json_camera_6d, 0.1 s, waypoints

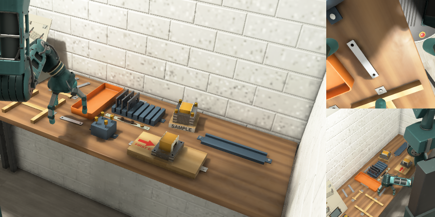R -359 8 1319, -8 86 51, -99 1 -17, 126, tips 0 -71 153, 61 35 153, -62 36 152. Base. Camera 794, 9 -85 -52
{"arm": {"position": [-0.359, 0.008, 1.319], "rotation": [0.150, 0.518, -0.842, -0.986, 0.011, -0.168], "gripper": 0.126, "thumb": [0.000, -0.071, 0.153], "index": [0.061, 0.035, 0.153], "middle": [-0.062, 0.036, 0.152]}, "base": [0.000, 0.000, 0.000]}

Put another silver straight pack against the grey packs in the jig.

{"arm": {"position": [-0.366, 0.022, 1.328], "rotation": [0.157, 0.526, -0.836, -0.983, 0.001, -0.184], "gripper": 0.126, "thumb": [0.000, -0.071, 0.153], "index": [0.061, 0.036, 0.153], "middle": [-0.062, 0.035, 0.153]}, "base": [0.001, 0.000, 0.000]}
